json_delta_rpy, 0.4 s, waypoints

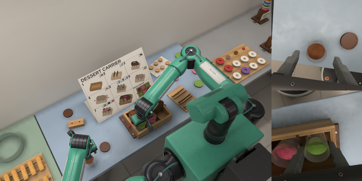R 406 107 80, 14 0 -99, -1 100 0, 53. L 387 440 113, 15 0 -99, 1 -100 1, 74. Base. Camera -158 456 1280, 52 -30 -80, -53 -84 -3

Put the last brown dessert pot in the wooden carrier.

{"right": {"position": {"x": -0.4, "y": -0.2, "z": 0.2}, "grip": 0.44}, "left": {"position": {"x": -0.2, "y": 0.2, "z": -42.7}}, "base": {"forward": 0.2, "left": -0.2, "turn_left": 0.0}}
